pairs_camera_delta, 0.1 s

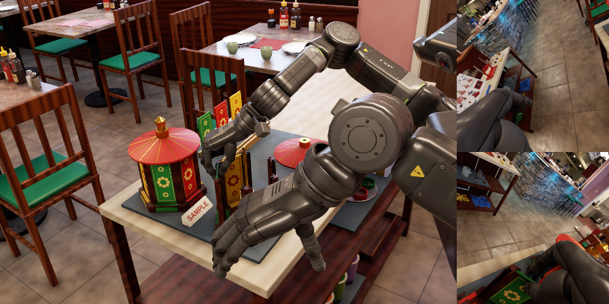R -26 51 1063, -7 86 50, -100 -7 -2, 0, tips 15 41 124, 23 54 125, 7 54 125, -11 43 56, -22 42 51. L 54 137 557, 8 86 51, 98 2 -19, 96, tips 15 12 123, 21 -106 124, 4 -106 125, -13 -107 122, -28 -104 102. Base. Camera 748, -8 -86 -51

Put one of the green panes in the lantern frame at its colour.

R: position x=+0 y=-1 z=+0 thumb thumb_x=+1 thumb_y=+12 thumb_z=-5 index index_x=-2 index_y=-7 index_z=-3 middle middle_x=-1 middle_y=-7 middle_z=-4 ring ring_x=+0 ring_y=+0 ring_z=+0 little little_x=+1 little_y=-1 little_z=+1 | L: position x=+0 y=+0 z=+0 | base forward=+0 left=+0 turn_left=+0.0
